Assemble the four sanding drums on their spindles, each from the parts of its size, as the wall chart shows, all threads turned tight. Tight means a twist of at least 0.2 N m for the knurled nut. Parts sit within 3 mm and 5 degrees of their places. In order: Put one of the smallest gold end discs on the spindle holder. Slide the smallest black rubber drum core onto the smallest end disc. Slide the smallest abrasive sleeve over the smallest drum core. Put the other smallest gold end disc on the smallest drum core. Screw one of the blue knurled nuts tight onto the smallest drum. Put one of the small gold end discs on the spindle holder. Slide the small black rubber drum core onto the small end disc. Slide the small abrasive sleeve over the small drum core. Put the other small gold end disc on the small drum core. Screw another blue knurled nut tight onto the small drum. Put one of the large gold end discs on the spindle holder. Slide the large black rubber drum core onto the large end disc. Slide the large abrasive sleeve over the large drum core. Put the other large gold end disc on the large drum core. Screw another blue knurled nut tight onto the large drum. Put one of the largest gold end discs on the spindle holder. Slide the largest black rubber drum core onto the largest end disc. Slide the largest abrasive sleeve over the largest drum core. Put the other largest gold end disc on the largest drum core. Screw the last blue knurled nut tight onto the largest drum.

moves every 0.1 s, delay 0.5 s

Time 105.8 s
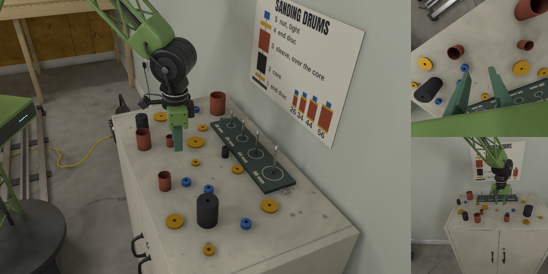C536 R484644435500600500474500597037e398507459

R503509502
R501504501
R500501500
hold
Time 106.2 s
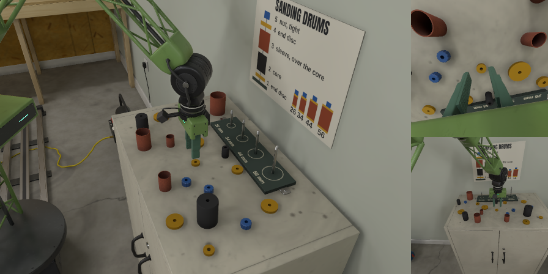C536 R493656442500600500459500591037e409515462

hold
hold
hold
R500507499
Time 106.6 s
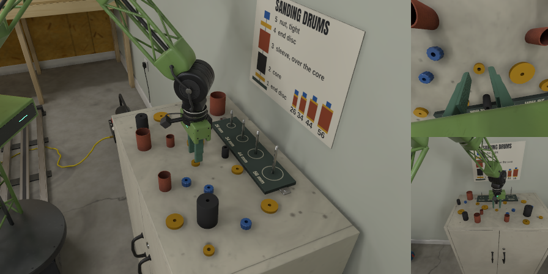C536 R494658443500600500459500591037e410517462

R500513499
R500515500
R499513500
R500508500
R500504500
hold
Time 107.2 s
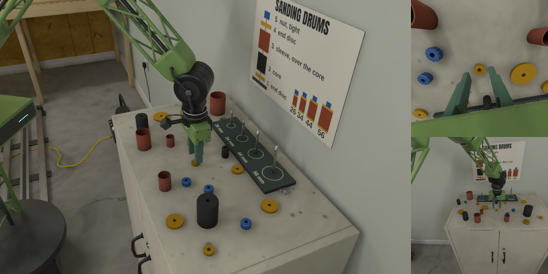C536 R494661443500600500459500591037e411518462

R500500500500500500479
R500500500
hold
hold
